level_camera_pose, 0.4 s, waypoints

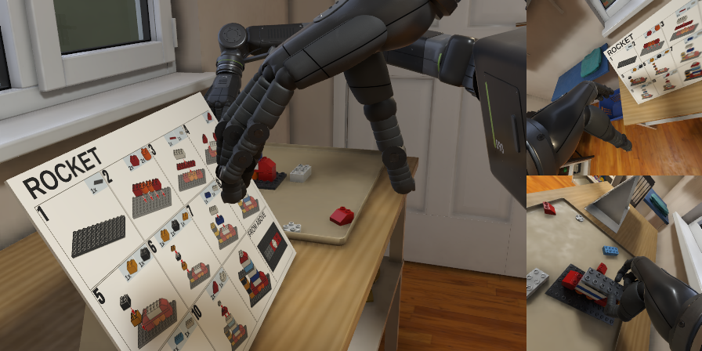R -79 300 1159, 4 100 -1, -30 0 -95, 16, tips 17 25 107, 17 67 108, 7 45 63, -10 42 56, -22 42 51. L 37 127 364, 0 100 0, 100 0 -10, 96, tips 15 12 123, 21 -106 124, 4 -106 125, -13 -107 122, -28 -104 102. Base. Camera 406, -1 32 95, 100 3 0
R480575540504600499470500405016t500500500i500500500m500500500r500500500l500500500 L509532341500600500600500490096t500500500i500500500m500500500r500500500l500500500 B500500500

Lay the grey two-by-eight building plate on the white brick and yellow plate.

R480576540512599498471501404001t500504498i501494497r500499501
